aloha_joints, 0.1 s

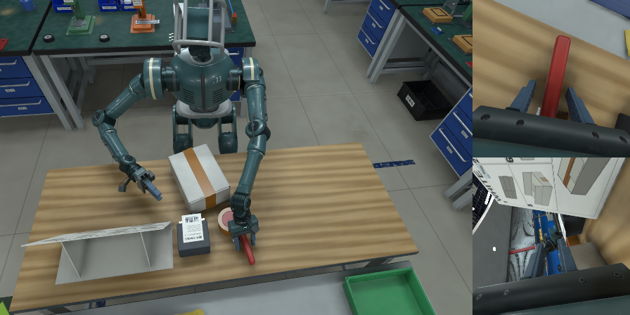R joints 16 54 -29 107 119 -11 -155, 540 -193 119, 75 66 -5, -3 -4 -100, 24. L joints 86 1 -121 26 -83 53 45, 726 146 19, 44 11 -89, 23 -97 0, 55. Torso joints 335. Base. Camera 1172 9 1167, -61 10 -79, 9 99 5
[1.507, 0.015, -2.109, 0.453, -1.442, 0.924, 0.777, 0.50, 0.277, 0.937, -0.512, 1.875, 2.072, -0.200, -2.704, 0.22, 0.335, 0.000, 0.000, 0.000]

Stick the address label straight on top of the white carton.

[1.574, 0.064, -2.122, 0.581, -1.458, 0.940, 0.845, 0.50, 0.277, 0.937, -0.511, 1.875, 2.072, -0.200, -2.705, 0.22, 0.335, 0.000, 0.000, 0.000]
